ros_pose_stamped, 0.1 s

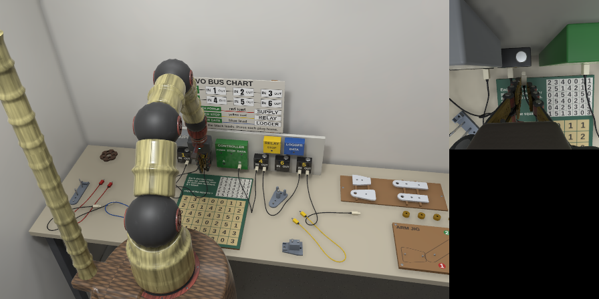R 726 137 67, 18 2 -98, 8 -100 0, 12. Base. Camera -543 -373 1264, 74 24 -63, 27 -96 -5
pose: {position: {x: 0.7262, y: 0.1372, z: 0.0668}, orientation: {x: -0.995, y: -0.041, z: -0.089, w: 0.005}}
gripper: {position: 0.0118}
base: {forward: 0.0000, left: 0.0000, turn_left: 0.000}

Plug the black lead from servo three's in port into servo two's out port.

pose: {position: {x: 0.7276, y: 0.1370, z: 0.0662}, orientation: {x: -0.995, y: -0.043, z: -0.087, w: 0.003}}
gripper: {position: 0.0000}
